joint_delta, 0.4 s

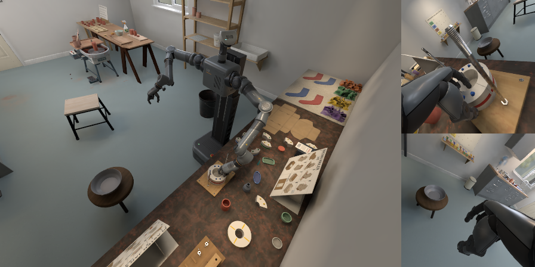R joints 57 89 -74 129 43 -70 97, 547 -297 980, 0 1 -100, 88 -47 0, 31, tips 17 14 123, 26 78 125, 6 43 75, -13 40 67. L joints 16 81 -38 75 123 -37 -55, 518 540 809, 3 -4 -100, -90 44 -4, 30, tips 16 -14 123, 26 -79 124, 6 -43 70, -13 -41 62. Torso joints 681. Base. Camera 1093 857 1859, -49 -49 -72, -74 67 4

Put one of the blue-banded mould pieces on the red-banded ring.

R474444484559421463533501t500500500i500501500m500500500r500500499 L488559519555512495537501t500501500i500500500m500499504r500501504 B500500500
